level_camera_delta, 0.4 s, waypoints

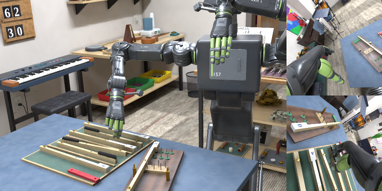R -151 652 1460, -21 98 -4, 12 -2 -99, 25, tips 15 27 124, 24 67 126, 7 67 126, -10 41 66, -22 39 60. L 251 305 1314, 0 100 0, 32 0 95, 96, tips 15 12 123, 21 -106 124, 4 -106 125, -13 -107 122, -28 -104 102. Base. Camera 1556, -2 32 95, 100 5 0

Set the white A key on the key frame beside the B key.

R459514557500551485501t500500500i500500500m500500500r500500500l501499500 L500500499500500500500 B500500500
